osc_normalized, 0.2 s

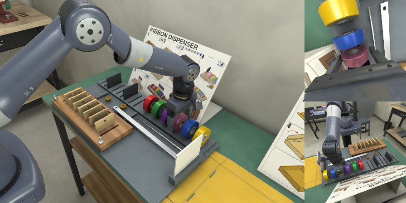R 634 -174 55, 0 0 -100, -100 0 0, 86. Base. Camera 121 -549 637, 55 56 -61, 72 -70 1

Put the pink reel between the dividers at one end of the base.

[-0.002, 0.003, -0.006, 0.000, 0.000, 0.000, -0.16, 0.000, 0.000, 0.000]
